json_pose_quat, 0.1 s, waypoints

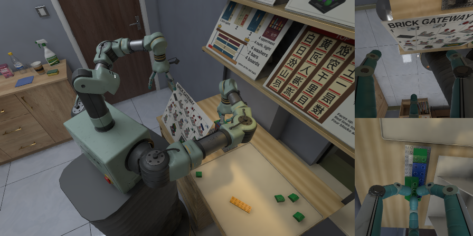R 596 -166 139, -2 -4 -100, -64 77 -2, 13, tips 0 -15 133, 13 7 132, -13 7 132. L 483 182 336, 0 0 -100, 0 -100 0, 142, tips 0 82 147, 71 -41 147, -71 -41 147. Base. Camera -127 -508 944, 51 51 -70, 65 -76 -8
{"right": {"position": [0.596, -0.166, 0.139], "rotation": [0.014, 0.340, -0.940, 0.014], "gripper": 0.013, "thumb": [0.000, -0.015, 0.133], "index": [0.013, 0.007, 0.132], "middle": [-0.013, 0.007, 0.132]}, "left": {"position": [0.483, 0.182, 0.336], "rotation": [0.000, -1.000, 0.000, 0.001], "gripper": 0.142, "thumb": [0.000, 0.082, 0.147], "index": [0.071, -0.041, 0.147], "middle": [-0.071, -0.041, 0.147]}, "base": [0.000, 0.000, 0.000]}

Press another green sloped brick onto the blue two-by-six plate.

{"right": {"position": [0.595, -0.167, 0.139], "rotation": [0.010, 0.344, -0.939, 0.010], "gripper": 0.012, "thumb": [0.000, -0.012, 0.133], "index": [0.011, 0.006, 0.132], "middle": [-0.011, 0.007, 0.132]}}
